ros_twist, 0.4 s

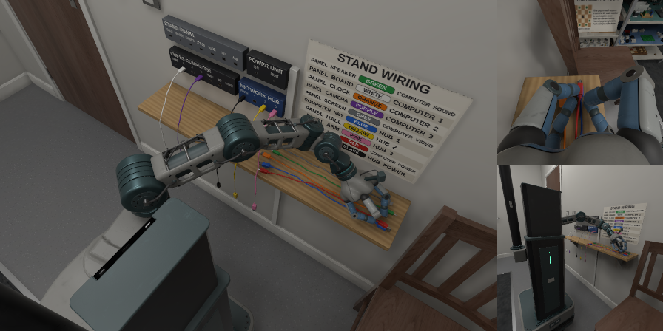R -438 -550 819, -78 3 -63, 47 69 -55, 17, tips 0 -14 157, 21 0 125, 0 22 157, -22 0 157. Base. Camera -399 66 1693, 35 -50 -80, -82 -58 0

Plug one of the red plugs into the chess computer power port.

twist: {linear: {x: -0.017, y: 0.000, z: -0.034}, angular: {x: 0.00, y: 0.00, z: -0.02}}
gripper: {position: 0.017}
thumb: {thumb_x: 0.000, thumb_y: 0.000, thumb_z: 0.000}
index: {index_x: 0.000, index_y: 0.000, index_z: 0.000}
middle: {middle_x: 0.000, middle_y: 0.000, middle_z: 0.000}
ring: {ring_x: 0.000, ring_y: 0.000, ring_z: 0.000}
cmd_vel: {linear: {x: 0.000, y: 0.000}, angular: {z: 0.000}}
